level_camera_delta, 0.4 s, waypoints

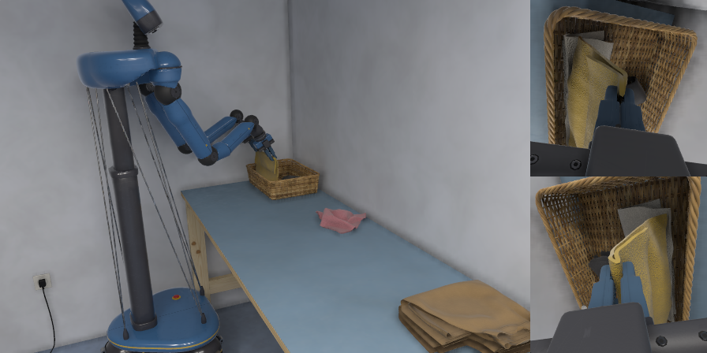R 12 578 2374, 45 88 17, -82 48 -31, 11. L -78 578 2603, 44 88 18, 82 -47 31, 5. Base. Camera 788, -1 28 96, 100 5 0

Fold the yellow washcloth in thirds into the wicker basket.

R526512510499500501496 L525513511499500501499 B500500500
